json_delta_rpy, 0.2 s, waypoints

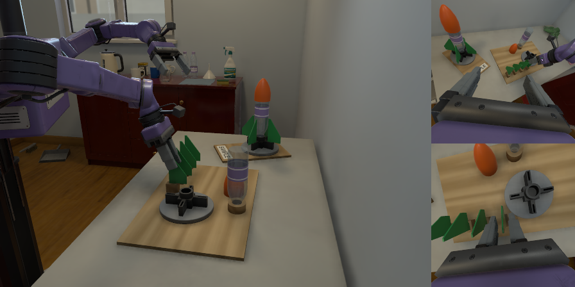R 476 -246 103, 36 -14 -92, -37 -93 0, 26. L 516 81 310, 41 -68 -61, -81 -58 10, 94. Base. Camera 437 -1103 486, 17 92 -36, 98 -18 0

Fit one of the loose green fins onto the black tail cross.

{"right": {"position": {"x": -0.2, "y": -0.1, "z": -0.2}, "rotation": {"roll": 0.1, "pitch": 0.0, "yaw": 0.4}, "grip": 0.00}, "left": {"position": {"x": -0.2, "y": 0.0, "z": 0.1}}, "base": {"forward": -0.1, "left": 0.0, "turn_left": 0.0}}
